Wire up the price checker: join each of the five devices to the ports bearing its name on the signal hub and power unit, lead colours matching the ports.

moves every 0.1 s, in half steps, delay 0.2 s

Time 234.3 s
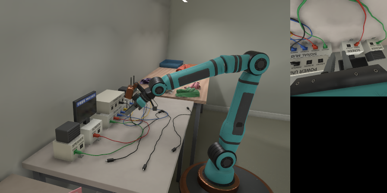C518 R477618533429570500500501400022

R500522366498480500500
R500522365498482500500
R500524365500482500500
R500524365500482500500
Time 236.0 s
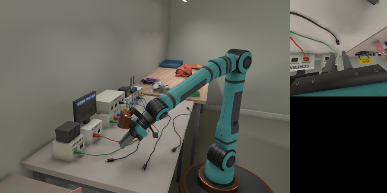C518 R476630471432570479530501405022

R454560485
R456564486500496500500
R466560489500498500500
R481544494
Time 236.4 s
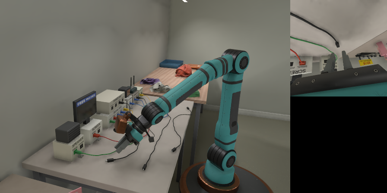C518 R471636469433570478531500405022

R491528497
R498512499
R500502500
hold
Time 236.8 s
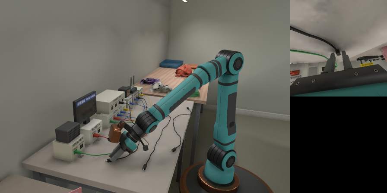C518 R466646467433571477532500405022

hold
R502498501500500500478
hold
hold
hold
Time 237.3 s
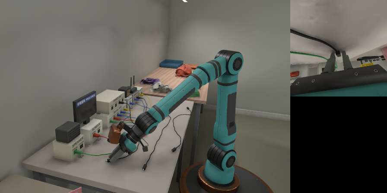C518 R466646467433571477532500405020

R502490501
R504480501
R506456502499504502500
R508430503499510502500
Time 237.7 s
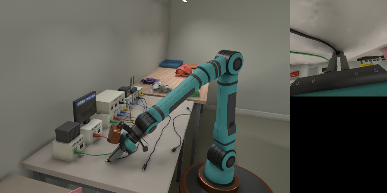C518 R466646467433571477532500405011

R508414521500520500500
R504414554500530500500
R498436591500538500500
R491470619500540500500
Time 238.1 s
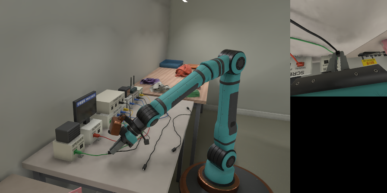C518 R466635469431571482525500403011

R486498634500538500500
R486512639502536500500
R483518639502534500500
R481520638502534500500
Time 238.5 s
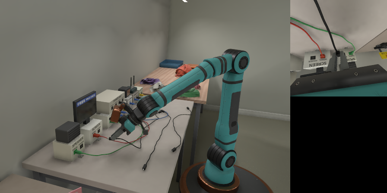C518 R464630490429571498502499400011

R473524622500534500500
R458530597502532500500
R448530567502526500500
R445528542502518502500
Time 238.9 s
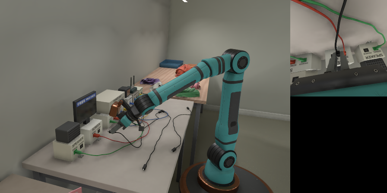C518 R460633512430571512482499402011

R454516524500512502500
R466506514
R481500508
R492498502
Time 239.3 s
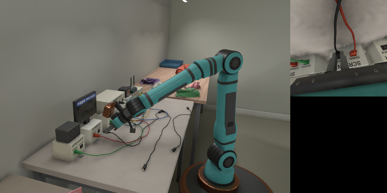C518 R451638520432570520471499404011

hold
hold
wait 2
R500498500
R496498499
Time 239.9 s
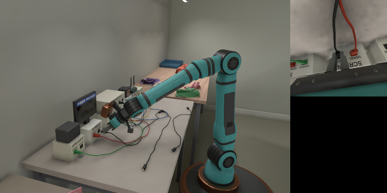C518 R449638520432570521471499404011

R492498500
R490498503
R489496505
R489496505
R489496504
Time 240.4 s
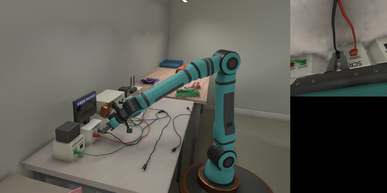C518 R447638520432570521471499404011

R489498504
R485498505
R483498505
R479498507
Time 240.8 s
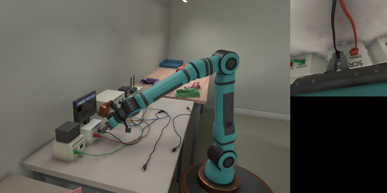C518 R446638521433571521470500405011

R479498507
R481498506
R479498507
R502498499501500502500
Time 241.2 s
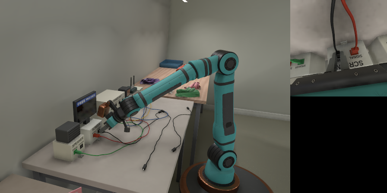C518 R445638521433571521470500404011

hold
hold
hold
hold
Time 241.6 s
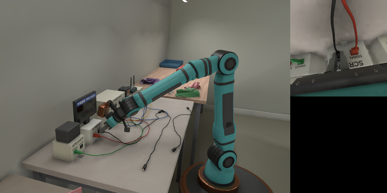C518 R445638521433571521470500404011

hold
R500498500499500503500
R502498499
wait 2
R502498499500498500511
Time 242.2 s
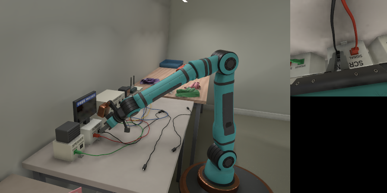C518 R445638521432571521470500405011

hold
hold
R504496501
R504494501
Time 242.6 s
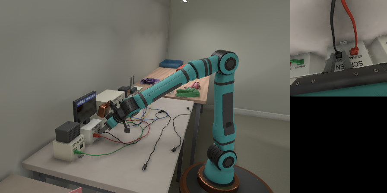C518 R445639521432571521471500404022

R512486498
R522474496500504500500
R541456492500512500500
R559442488500522500500
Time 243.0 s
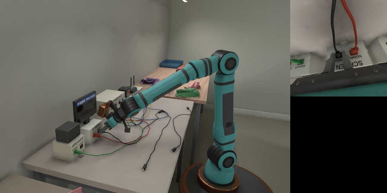C518 R445638521432571520471500404022

R570436502500534500500
R573438524500542500500
R567444549500544500500
R563446566500546500500
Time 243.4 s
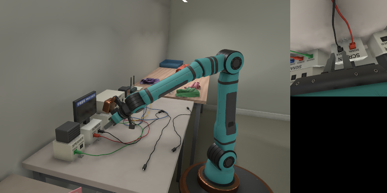C518 R454629520435571528460500408022

R561450578500546500500
R563452583500548500500
R562458586502548499500
R564462588501548499500
